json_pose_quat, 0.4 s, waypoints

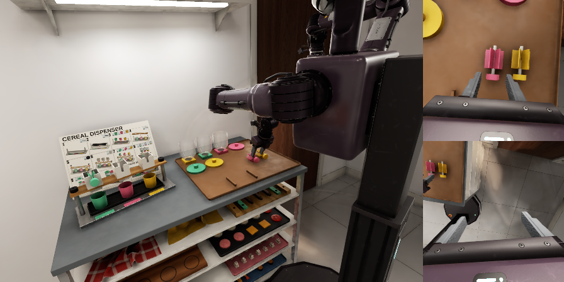R 361 -470 1210, 0 0 -100, 7 -100 0, 110. L 453 -110 867, 41 -8 -91, -20 -98 0, 48. Base. Camera -214 698 1355, 74 -57 -36, -63 -77 -8
{"right": {"position": [0.361, -0.470, 1.210], "rotation": [0.001, -0.999, -0.034, -0.001], "gripper": 0.110}, "left": {"position": [0.453, -0.110, 0.867], "rotation": [0.021, 0.972, -0.098, 0.213], "gripper": 0.048}, "base": [0.000, 0.000, 0.000]}

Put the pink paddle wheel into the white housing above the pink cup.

{"right": {"rotation": [0.000, -0.999, -0.034, 0.000]}, "left": {"position": [0.452, -0.110, 0.828], "rotation": [0.022, 0.971, -0.102, 0.213]}}
